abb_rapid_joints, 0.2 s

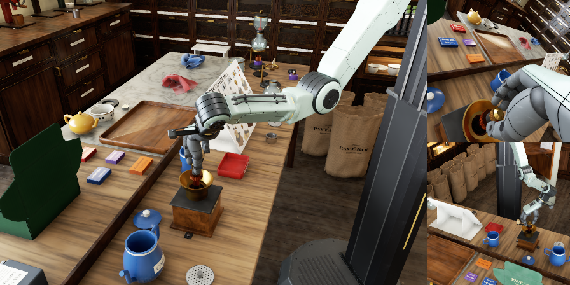R joints -17 34 67 -38 -108 96, 680 58 218, 1 0 -100, 3 -100 0, 31, tips 19 31 149, 31 81 150, 9 81 149, -13 48 79. Torso joints 837. Base. Camera 821 919 817, -19 -83 -52, -97 22 0
MoveAbsJ [-17.4,34.2,67.3,-37.8,-108.0,95.9], vmax, fine, tool0;
g_MoveTo 31.4;
Set_thumb [19.3,30.7,149.0];
Set_index [31.1,81.1,149.8];
Set_middle [8.5,81.1,149.5];
Set_ring [-13.4,48.2,79.3];
Set_torso [837.0];
Set_base [0.0,0.0,0.0];

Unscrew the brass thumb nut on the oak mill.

MoveAbsJ [-17.3,35.0,66.1,-37.6,-109.4,97.6], vmax, fine, tool0;
g_MoveTo 31.2;
Set_thumb [19.2,30.4,149.0];
Set_index [31.1,81.4,149.9];
Set_middle [8.6,81.2,149.4];
Set_ring [-13.2,48.2,78.8];
Set_base [-0.2,0.0,0.0];
